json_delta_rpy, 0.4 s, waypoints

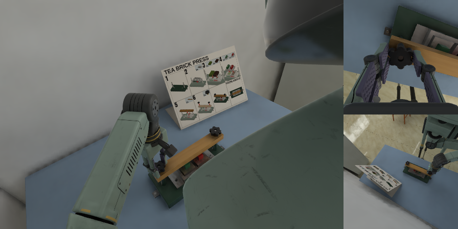R 488 150 150, 0 0 -100, 44 -90 0, 40. Base. Camera 130 206 665, 71 -26 -65, -43 -89 -12

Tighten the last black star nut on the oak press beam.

{"arm": {"position": {"x": 0.6, "y": -0.4, "z": 0.0}, "grip": 0.45}, "base": {"forward": 0.1, "left": 0.0, "turn_left": 0.0}}
